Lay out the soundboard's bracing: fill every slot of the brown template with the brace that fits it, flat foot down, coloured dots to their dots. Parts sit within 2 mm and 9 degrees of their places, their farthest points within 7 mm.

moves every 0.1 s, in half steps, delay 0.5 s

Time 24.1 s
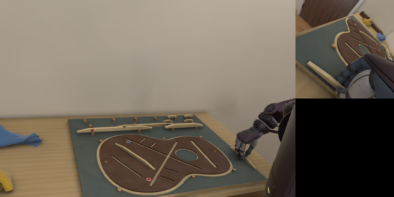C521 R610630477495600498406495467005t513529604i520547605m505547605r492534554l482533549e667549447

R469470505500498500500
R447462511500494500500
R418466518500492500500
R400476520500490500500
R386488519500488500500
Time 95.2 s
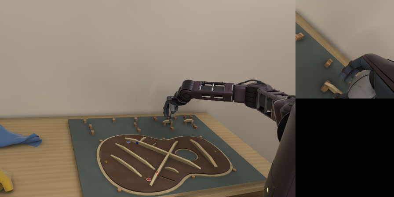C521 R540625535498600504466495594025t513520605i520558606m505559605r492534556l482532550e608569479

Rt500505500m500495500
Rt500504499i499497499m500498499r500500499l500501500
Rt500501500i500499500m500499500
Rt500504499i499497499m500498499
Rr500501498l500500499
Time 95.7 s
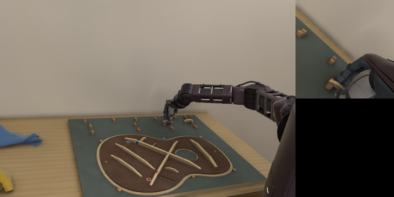C521 R540628534498600504466495594009t513528605i520549606m505551605r492534556l482532550e608570479

R500496498l500500498
R500490498
R501484494r500500499
R499480490502498500500
R492478475502492500500
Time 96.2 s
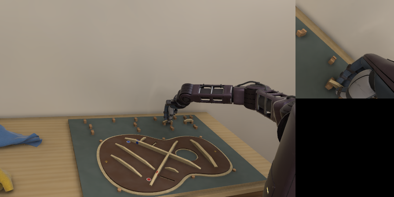C521 R540628534498600504466495594003t513531605i520547606m505548605r492534555l482533550e608570479

R484476456500482500500
R477478431500474500500
R470484413500466500500
R469492401500462500500
R468498396498460500500
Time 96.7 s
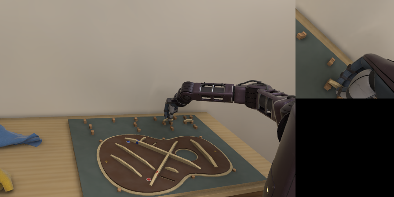C521 R540625533498600505465495593003t512531605i520546605m505547605r492534553l482533548e608569479

R466500398498460500500
R466500398498460500500
R466502398500460500500
R467508400500460500500
R470518415500466500500e486506501
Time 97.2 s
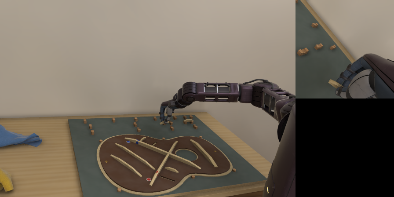C521 R533621514497600505442494581003t512531605i520546605m505547605r492534553l482533548e613567479

R478524436498476500500
R486524460498486500500
R494522479500492500500
R499514490500496500500
hold
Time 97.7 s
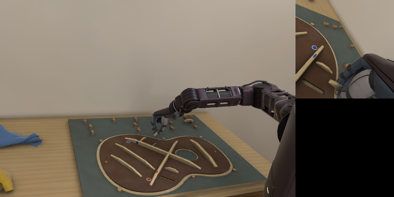C521 R525622490496600504418494557003t512531605i520546605m505547605r492534553l482533548e613568479

R500500498
hold
hold
R500500498498506502500
R502504498496512504500
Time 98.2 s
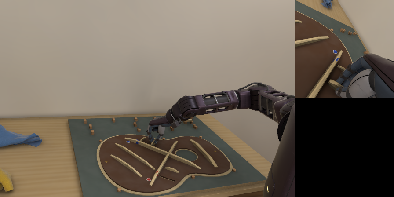C521 R522628483496600503413495549003t512531605i520546605m505547605r492534553l482533548e610570478

hold
R500504498
R500504498
R500506498
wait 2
R500498496502502498500
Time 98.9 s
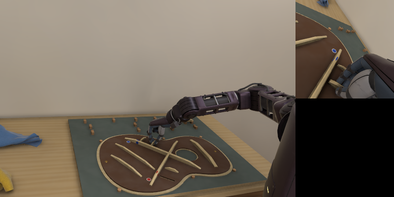C521 R522628483494600501416495553003t512531605i520546605m505547605r492534553l482533548e611571478

R500498496502504496500
R500500496
R500502498
hold
R500502498
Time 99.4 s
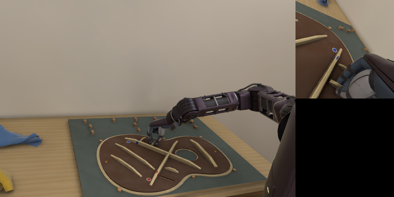C521 R523629483494600501416495553003t512531605i520546605m505547605r492534553l482533548e610571478

R500502498500500498500
hold
hold
R500500496502504498500
R501498494506508499500
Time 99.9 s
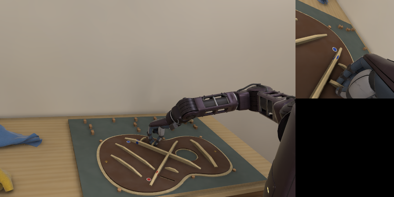C521 R523629482496600502416495555003t512531605i520546605m505548605r492534553l482533548e610571478

R499500494
R498502496
hold
hold
R500502498498500498500t501502500i500499500m500499500
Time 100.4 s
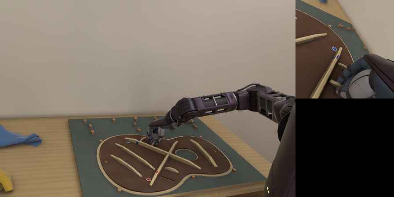C521 R523629482497600503417496556003t512531605i520547605m505548605r492534553l482533548e609571478

R500502498498500496500t500499500i500499500m500499500
Rt500497500i500502500m500502500
R500498498t500495500i500504500m500504500
R502490500t500488500i501512500m500511500r500500501l500500501
R506478505500502500500t501484500i500513500m500511500r500500502
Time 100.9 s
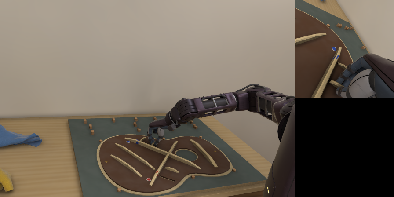C521 R523629482497600504418495558003t512531605i520546605m505548605r492534553l482533548e609572478

R518464524500508500500t501490500i500509500l500500501
R532456545500514500500t501497500m500503500l500500501
R549462571500520502500r500500501
R564478587500524502500t500501500l500500501
R571490597500528502500
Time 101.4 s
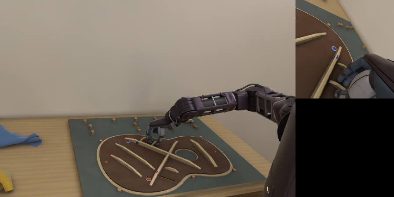C521 R523628482499600504418497558018t512524605i520555606m505556605r492534553l482533548e608572478

R571496599500530502500
R569498599502530500500
R569500597502528500500
R569500595502528502500
R569498597502528502500
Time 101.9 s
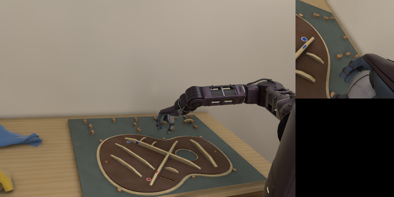C521 R534621498499600503428497569030t513518605i520561606m505561605r492534555l482533550e617566478

R569500597502528500500
R565504593502528500500
R555508576502522500500
R539510554502516500500
R523512530500510500500
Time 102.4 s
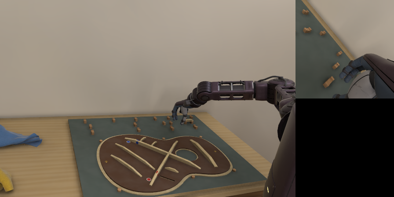C521 R551621523498600504448496585030t513518605i520561606m505561605r492534555l482533550e625562477

R511512515500506500500
R504508504
hold
hold
hold
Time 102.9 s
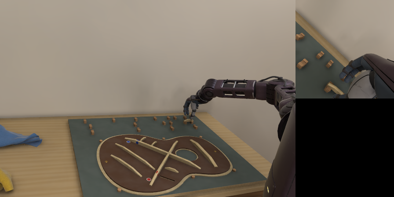C521 R565622542498600505465495593030t513518605i520561606m505561605r492534555l482533550e625562477

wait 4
R498510496t500505500i500493500m500495500
R496520496
R498520496t500505500i500493500m500494500
R498514498t500504500i500493500m500494500
Rt500504500i500493500m500494500
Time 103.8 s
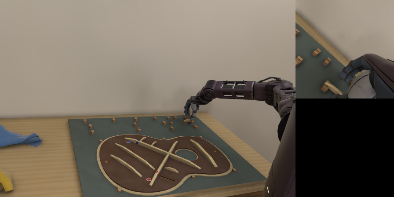C521 R566624544498600505466495594030t513518605i520561606m505561605r492534555l482533550e624563477

Rt500504500m500494500
Rt500505500i500497499m500495500
Rt500505500
Rt500505500
Rt500503499i499498500m500498499r500500499
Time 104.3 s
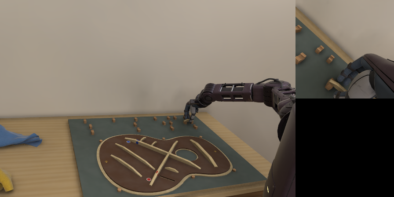C521 R565628544498600505466495594015t513524605i520551606m505553606r492534555l482533550e623564477

Ri499496500r500500498l501500499
Rt500502499i499495499m500497499l501500498
R500492498i500496499r500500498
R500488496t500503499i500497499
R498482496502498500500l500500499
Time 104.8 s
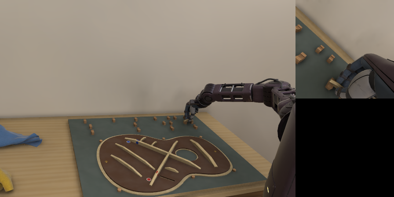C521 R566628544498600505466495594004t513530605i520547605m505547606r492534555l482533550e623565477

R493480493502494500500
R485478489500484500500
R479480484500476500500
R474482477500468500500
R471488471500464500500
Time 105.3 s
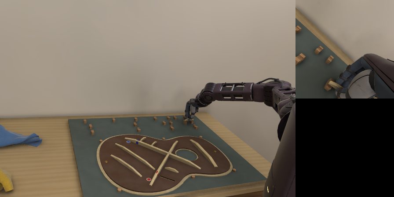C521 R566626544498600505466495594003t513529604i520545605m506546605r492534553l483533548e624564477

R467492467500460500500
R467496465500460500500
R469498463500458500500
R470498459500458500500
R472498457500460500500
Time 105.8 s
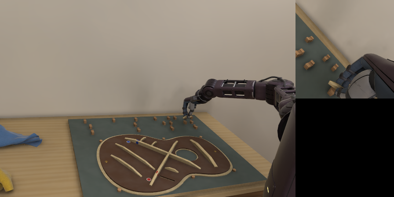C521 R561622540498600505449495586003t513529604i520545605m506546605r492534552l482533547e625563477

R472500455498460500500
R472500453498460500500
R473500449500460500500
R475498447500460500500
R477498446500460500500
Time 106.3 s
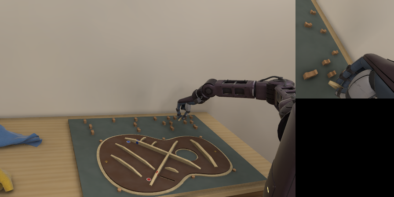C521 R553621532496600504423495563003t513529604i520545605m506546605r492534552l482533547e625562477

R478498442500460500500
R478500440500458500500
R478500438500458500500
R480500436498460500500
R480498432498460500500
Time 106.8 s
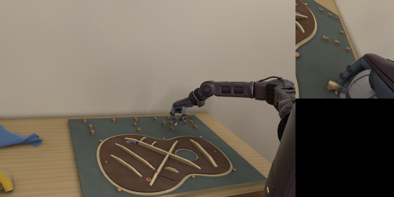C521 R547621520495600502406495533003t513529604i520545605m506546605r492534552l482533547e625563477

R481500430500460500500e492500503
R481500428500460500500e492498503
R483498426500460500500
R483498422500460500500
R486500420498460500500
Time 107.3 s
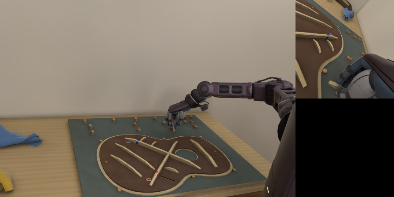C521 R542621505495600500400495499003t513529604i520545605m506546605r492534552l482533547e624563477

R486500418498460500500
R486500416500460500500
R488500412500460500500
R489500410500460500500
R489498408500460498500
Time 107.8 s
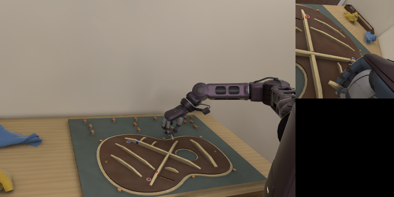C521 R537621487495600499407495465003t513529604i520545605m506546605r492534552l482533547e622564477

R489498405500460498500
R491500403498460500500
R492504401498460500500t501503499e458514502
R494510399500460500500
R493514403500462500500
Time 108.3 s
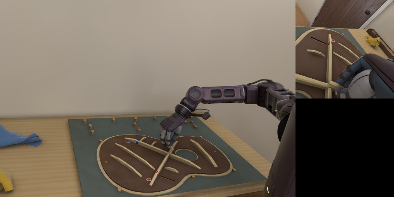C521 R534622465496600497424495435003t513529604i520545605m506546605r492534552l482533547e617566478

R496520421500470500500
R498522441498478500500
R499520466500488500500
R500516482500494500500
R501510492
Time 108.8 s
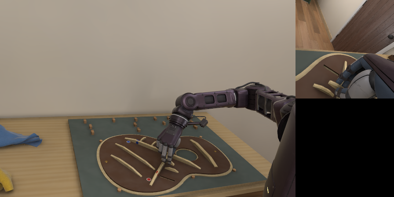C521 R532623441498600496451495413003t513529604i520545605m506546605r492534552l482533547e607570479

hold
hold
hold
R500500500498504498500
R500500500496506496500
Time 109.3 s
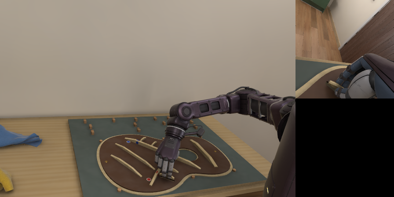C521 R532628431498600496464495407003t513529604i520545605m506546605r492534552l482533547e600575478

R502500500496508496500
R502502500498508496500
hold
R500502498
R500504498
R500506498
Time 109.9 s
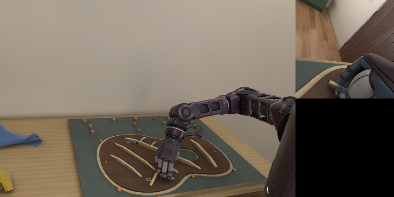C521 R532628431500600494462495408003t513529604i520545605m506546605r492534552l482533547e600575478

hold
hold
hold
hold
hold
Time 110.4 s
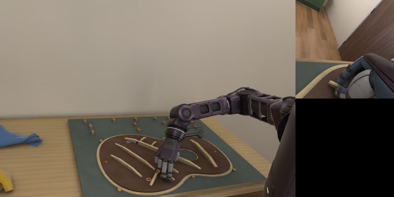C521 R532629431501600493459495409003t513529604i520545605m506546605r492534552l482533547e600576478

R500502498
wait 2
R500502498502500498500t500501500i500499500m500499500
Rt500499500i500499500m500499500
R500500496502500498500t500497500i500502500m500502500
R500498498t500495500i500504500m500505500
R500490498t500489500i500515500m500514500r500500501l500500501
R500476498t500488500i500515500m500514500r500500502
R500458496t500494500m500509500l500500501
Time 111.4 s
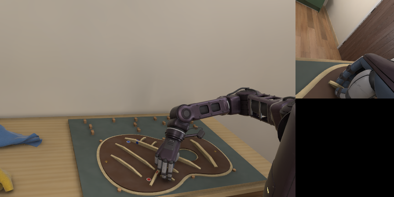C521 R532629431502600494459495409003t513529604i520545606m506546605r492534552l482533547e600576478

R503442494i499504499r500500502l500500501
R506424480l500500501
R512406463l500500501e497464506
R517396451e491458505
R517400453
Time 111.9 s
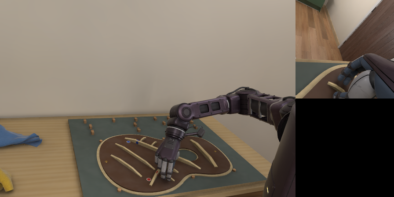C521 R532627431502600495458496409025t513519604i521557606m506557605r492534553l482533548e600575478

R511434469
R505474486
hold
hold
hold
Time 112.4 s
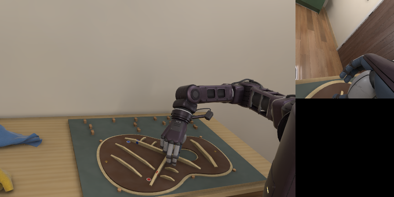C521 R534607425502600495459496409030t513518604i520561605m506560605r492534555l482533549e600568479

hold
hold
hold
hold
hold
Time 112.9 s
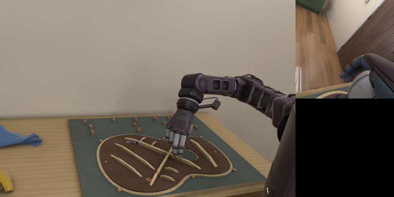C521 R536599422502600495459496409030t513518604i520561605m506560605r492534555l482533550e599565479

hold
hold
hold
hold
hold
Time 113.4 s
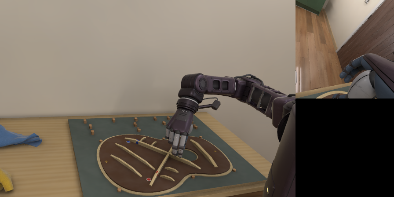C521 R536599422502600495459496409030t513518604i520561605m506560605r492534555l482533550e599565479

hold
hold
hold
hold
hold
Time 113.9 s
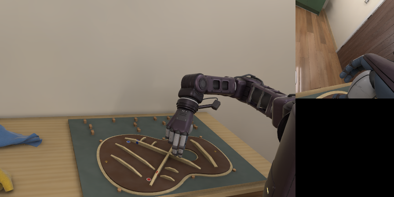C521 R536599422502600495459496409030t513518604i520561605m506560605r492534555l482533550e599565479

done
